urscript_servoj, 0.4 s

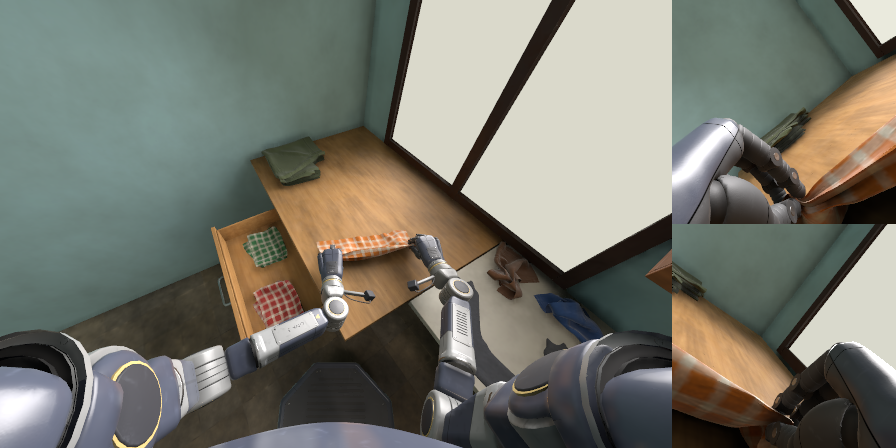R joints 59 1 -35 73 93 -33 -101, 549 -274 824, 64 11 -76, 75 13 65, 0, tips 16 40 124, 20 53 126, 2 48 125, -13 47 122, -28 49 109. L joints 26 14 -91 72 -70 -61 103, 501 4 823, 64 4 -76, -76 -4 -65, 0, tips 15 -40 123, 24 -51 125, 6 -52 124, -10 -43 56, -22 -41 51. Torso joints 653. Base. Head 0 52. Camera 108 -1 1507, 62 0 -79, 0 -100 0
servoj([1.0350, 0.0136, -0.6159, 1.2766, 1.6200, -0.5755, -1.7629]) # right
rq_move(255) # right
set_thumb([0.016, 0.040, 0.124]) # right
set_index([0.020, 0.053, 0.126]) # right
set_middle([0.002, 0.048, 0.125]) # right
set_ring([-0.013, 0.047, 0.122]) # right
set_little([-0.028, 0.049, 0.109]) # right
servoj([0.4591, 0.2491, -1.5868, 1.2525, -1.2233, -1.0657, 1.8057]) # left
rq_move(255) # left
set_thumb([0.015, -0.040, 0.123]) # left
set_index([0.024, -0.051, 0.125]) # left
set_middle([0.006, -0.052, 0.124]) # left
set_ring([-0.010, -0.043, 0.056]) # left
set_little([-0.022, -0.041, 0.051]) # left
set_torso([0.653])
set_base([0.000, 0.000, 0.0000])
set_head([0.0012, 0.9060])

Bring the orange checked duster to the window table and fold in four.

servoj([1.0832, -0.0575, -0.5497, 1.2873, 1.5797, -0.6697, -1.8106]) # right
set_thumb([0.020, 0.077, 0.103]) # right
set_index([0.019, 0.031, 0.116]) # right
set_middle([0.005, 0.038, 0.119]) # right
servoj([0.5564, 0.1825, -1.6946, 1.2404, -1.2848, -1.0852, 1.8382]) # left
set_thumb([0.020, -0.073, 0.105]) # left
set_index([0.019, -0.033, 0.116]) # left
set_middle([0.005, -0.036, 0.115]) # left
set_little([-0.022, -0.041, 0.052]) # left
set_base([0.000, 0.000, 0.0001])
